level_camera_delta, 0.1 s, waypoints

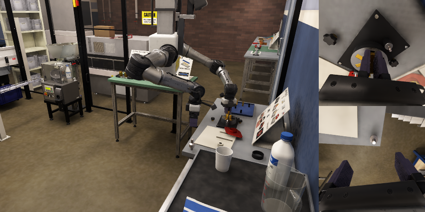R 193 559 1142, 0 100 0, -19 0 -98, 94. L 494 676 1519, 0 100 0, 100 0 9, 11. Camera 746, 0 39 92, 100 -1 0

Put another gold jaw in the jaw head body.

R500500500500500500500 L500505500500501500489
